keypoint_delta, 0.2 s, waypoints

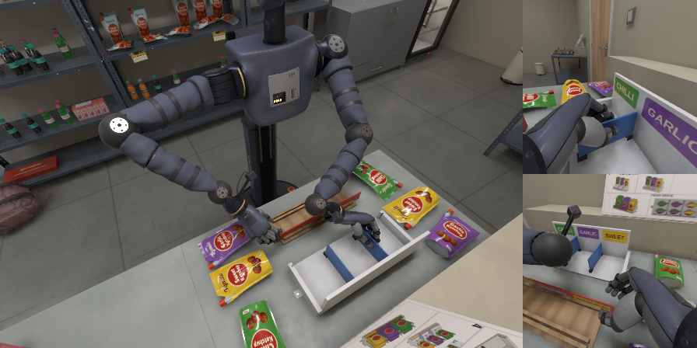R 7 734 417, 51 82 28, 48 1 -88, 35, tips 15 22 124, 21 72 126, 4 72 125, -13 72 122, -28 74 109. L 319 763 362, 42 69 -59, -90 23 -37, 0, tips 17 -41 124, 22 -55 125, 3 -51 125, -12 -48 121, -27 -51 110. Base. Camera 1658, -4 75 66, 100 5 0

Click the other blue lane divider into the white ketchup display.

R500500500502500496498500504t500500500i500500500r500500500l500500500 L500503500t496470484i497522488m502508496r501505498l499499500 B500500500
